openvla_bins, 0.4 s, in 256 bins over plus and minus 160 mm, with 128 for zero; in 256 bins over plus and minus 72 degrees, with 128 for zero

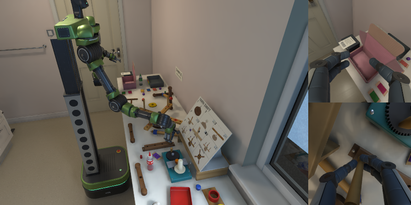R 116 268 1387, 5 83 55, -64 45 -62, 6, tips 0 -13 145, 12 9 147, -12 12 147. L -393 -450 2080, 38 20 90, 88 23 -42, 42, tips 0 30 145, 12 -29 147, -12 -29 147. Base. Camera 996, -2 -86 -51

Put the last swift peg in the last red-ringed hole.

128 104 117 128 127 128 0 128 135 126 128 126 126 128 123 127 128 128 128 128 128 128 85 128 128 128 128 128 128 128 128 128 128 128 128
